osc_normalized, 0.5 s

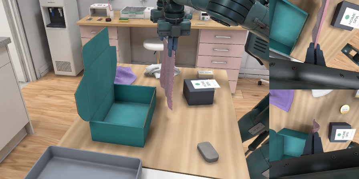R 491 -103 1072, 3 0 -100, -89 -46 -3, 3. L 435 88 1074, 2 -1 -100, -96 -27 -1, 3. Base. Camera 369 949 1411, 21 -84 -50, -97 -22 -3

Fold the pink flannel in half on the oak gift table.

[-0.228, 0.336, 0.003, 0.022, 0.031, -0.454, 0.99, 0.002, 0.392, -0.001, 0.021, 0.020, -0.264, 0.99, 0.000, 0.000, 0.000]
